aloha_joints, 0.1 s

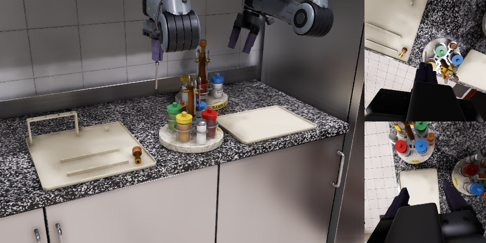R joints -24 -8 -5 127 40 -109 -131, 269 -165 1147, -3 37 -93, 100 9 0, 80. L joints -31 4 -10 134 -26 -101 48, 246 175 1155, 6 4 -100, 20 -98 -3, 5. Torso joints 776. Base. Camera -1056 720 1522, 83 -41 -39, -44 -90 1
[-0.533, 0.068, -0.178, 2.336, -0.454, -1.770, 0.833, 0.06, -0.419, -0.147, -0.095, 2.216, 0.690, -1.897, -2.295, 0.85, 0.776, 0.000, 0.000, 0.000]

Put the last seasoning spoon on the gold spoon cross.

[-0.515, 0.061, -0.320, 2.326, -0.507, -1.831, 0.827, 0.00, -0.418, -0.149, -0.094, 2.214, 0.691, -1.895, -2.298, 0.85, 0.777, 0.000, 0.000, 0.000]
